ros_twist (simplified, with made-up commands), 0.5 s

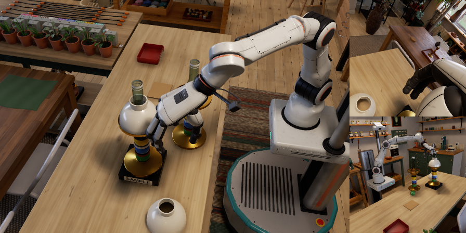R 549 503 319, -2 -1 -100, 91 42 -2, 78, tips 21 17 177, 34 116 178, 9 116 178, -14 57 94, -30 55 85. Base. Camera 459 1119 1052, 11 -70 -71, -98 -18 2

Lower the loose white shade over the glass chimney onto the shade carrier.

twist: {linear: {x: 0.021, y: 0.139, z: -0.194}, angular: {x: 0.00, y: 0.00, z: 0.02}}
gripper: {position: 0.078}
thumb: {thumb_x: 0.000, thumb_y: 0.000, thumb_z: 0.000}
index: {index_x: 0.000, index_y: 0.000, index_z: 0.000}
middle: {middle_x: 0.000, middle_y: 0.000, middle_z: 0.000}
ring: {ring_x: 0.000, ring_y: 0.000, ring_z: 0.000}
little: {little_x: 0.000, little_y: 0.000, little_z: 0.000}
cmd_vel: {linear: {x: 0.000, y: 0.000}, angular: {z: 0.000}}
